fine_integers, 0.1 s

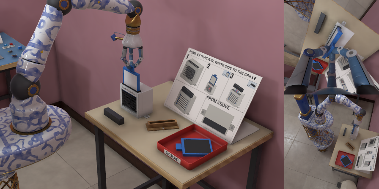R 540 30 1020, -7 -3 -100, 99 12 -8, 4, tips 0 -13 146, 6 6 144, -6 6 144. Base. Camera -270 -1384 1736, 46 75 -47, 85 -52 0
54015,3022,101956,-20553,-23263,1125,423,0,-1344,14645,608,563,14413,-643,576,14360,0,0,0

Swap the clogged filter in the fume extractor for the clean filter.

53891,2996,97831,-20574,-23286,1094,0,0,-288,14083,-161,-125,13843,59,-113,13805,3,-1,1
